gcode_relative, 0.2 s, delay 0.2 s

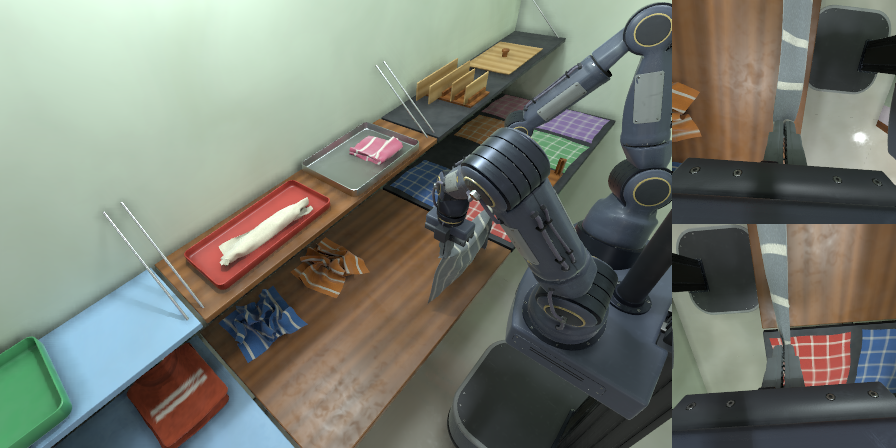R 360 -162 251, 0 0 -100, 100 2 0, 2. L 357 148 252, 0 0 -100, -100 -1 0, 2. Base. Camera 45 778 1013, 56 -47 -69, -71 -70 -10

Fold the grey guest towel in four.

T1 G91 G1 X0.0 Y0.0 Z0.0 A0.0 B0.0 C0.0 S0.0
T2 G91 G1 X0.0 Y0.0 Z0.0 A0.0 B0.0 C0.0 S1.5
